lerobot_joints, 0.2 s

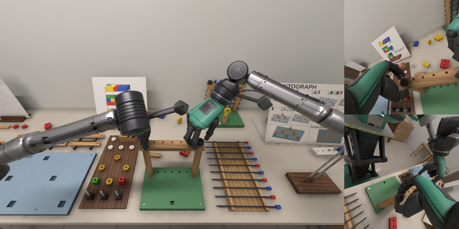R joints 74 43 -66 97 111 -87 -69, 422 -91 996, 0 1 -100, -50 86 0, 35, tips 15 22 124, 24 72 126, 6 72 126, -10 41 66, -21 39 59. L joints 68 39 -68 129 37 -111 91, 420 89 997, 0 0 -100, -94 -33 0, 35, tips 15 -22 124, 24 -72 125, 7 -71 125, -10 -41 66, -21 -39 59. Torso joints 289. Base. Head 0 35. Camera 122 0 1354, 77 0 -64, 0 -100 0
{"right_j1.pos": 73.6, "right_j2.pos": 43.2, "right_j3.pos": -66.3, "right_j4.pos": 96.8, "right_j5.pos": 110.7, "right_j6.pos": -86.9, "right_j7.pos": -69.0, "right_grip.pos": 36, "right_thumb_x.pos": 15.0, "right_thumb_y.pos": 21.9, "right_thumb_z.pos": 124.2, "right_index_x.pos": 24.3, "right_index_y.pos": 71.5, "right_index_z.pos": 125.6, "right_middle_x.pos": 6.4, "right_middle_y.pos": 72.0, "right_middle_z.pos": 125.5, "right_ring_x.pos": -10.2, "right_ring_y.pos": 40.6, "right_ring_z.pos": 65.6, "right_little_x.pos": -21.1, "right_little_y.pos": 39.2, "right_little_z.pos": 59.2, "left_j1.pos": 67.6, "left_j2.pos": 38.5, "left_j3.pos": -68.0, "left_j4.pos": 128.7, "left_j5.pos": 37.4, "left_j6.pos": -110.9, "left_j7.pos": 91.0, "left_grip.pos": 36, "left_thumb_x.pos": 15.3, "left_thumb_y.pos": -21.6, "left_thumb_z.pos": 124.4, "left_index_x.pos": 23.7, "left_index_y.pos": -71.7, "left_index_z.pos": 125.4, "left_middle_x.pos": 6.6, "left_middle_y.pos": -71.5, "left_middle_z.pos": 125.4, "left_ring_x.pos": -10.2, "left_ring_y.pos": -40.7, "left_ring_z.pos": 66.3, "left_little_x.pos": -21.4, "left_little_y.pos": -39.5, "left_little_z.pos": 59.3, "t1.pos": 289.3, "forward.pos": 0.0, "left.pos": 0.0, "turn_left.pos": 0.0, "pan.pos": 0.0, "tilt.pos": 35.4}

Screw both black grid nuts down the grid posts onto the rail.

{"right_j1.pos": 73.6, "right_j2.pos": 43.2, "right_j3.pos": -66.3, "right_j4.pos": 96.9, "right_j5.pos": 110.6, "right_j6.pos": -86.8, "right_j7.pos": -68.8, "right_grip.pos": 36, "right_thumb_x.pos": 14.6, "right_thumb_y.pos": 22.5, "right_thumb_z.pos": 124.2, "right_index_x.pos": 24.3, "right_index_y.pos": 71.6, "right_index_z.pos": 125.6, "right_middle_x.pos": 6.3, "right_middle_y.pos": 72.0, "right_middle_z.pos": 125.5, "right_ring_x.pos": -10.2, "right_ring_y.pos": 40.7, "right_ring_z.pos": 65.8, "right_little_x.pos": -21.5, "right_little_y.pos": 39.6, "right_little_z.pos": 58.9, "left_j1.pos": 67.7, "left_j2.pos": 38.3, "left_j3.pos": -68.2, "left_j4.pos": 128.6, "left_j5.pos": 37.3, "left_j6.pos": -111.2, "left_j7.pos": 91.0, "left_grip.pos": 36, "left_thumb_x.pos": 15.5, "left_thumb_y.pos": -21.6, "left_thumb_z.pos": 124.5, "left_index_x.pos": 23.6, "left_index_y.pos": -71.7, "left_index_z.pos": 125.4, "left_middle_x.pos": 6.6, "left_middle_y.pos": -70.7, "left_middle_z.pos": 125.3, "left_ring_x.pos": -10.3, "left_ring_y.pos": -40.7, "left_ring_z.pos": 65.8, "left_little_x.pos": -21.9, "left_little_y.pos": -39.6, "left_little_z.pos": 58.8, "t1.pos": 289.3, "forward.pos": -0.1, "left.pos": 0.0, "turn_left.pos": 0.0, "pan.pos": -0.1, "tilt.pos": 35.4}
